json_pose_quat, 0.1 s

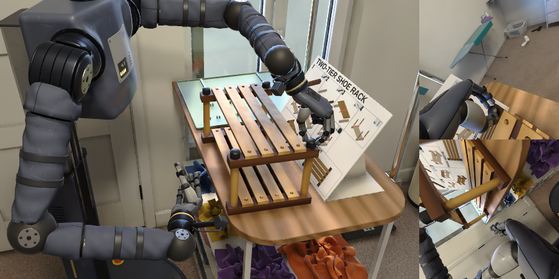R 289 -99 129, -30 77 56, 24 63 -74, 96, tips 15 -12 123, 21 106 124, 4 106 125, -13 107 122, -28 104 102. L 609 -29 214, 0 1 -100, -98 21 0, 17, tips 16 -30 125, 24 -63 125, 6 -62 125, -10 -41 66, -21 -39 60. Base. Camera 461 -967 806, -11 83 -55, 99 12 -1
{"right": {"position": [0.289, -0.099, 0.129], "rotation": [0.883, -0.427, -0.191, -0.045], "gripper": 0.096, "thumb": [0.015, -0.012, 0.123], "index": [0.021, 0.106, 0.124], "middle": [0.004, 0.106, 0.125], "ring": [-0.013, 0.107, 0.122], "little": [-0.028, 0.104, 0.102]}, "left": {"position": [0.609, -0.029, 0.214], "rotation": [0.004, -0.629, 0.778, 0.002], "gripper": 0.017, "thumb": [0.016, -0.030, 0.125], "index": [0.024, -0.063, 0.125], "middle": [0.006, -0.062, 0.125], "ring": [-0.010, -0.041, 0.066], "little": [-0.021, -0.039, 0.060]}, "base": [0.000, 0.000, 0.000]}

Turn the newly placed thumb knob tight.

{"right": {"position": [0.290, -0.099, 0.128]}, "left": {"position": [0.610, -0.026, 0.209], "rotation": [-0.001, -0.446, 0.895, 0.002], "gripper": 0.016, "thumb": [0.014, -0.031, 0.124], "index": [0.023, -0.063, 0.125], "middle": [0.006, -0.063, 0.126], "ring": [-0.010, -0.040, 0.065]}}
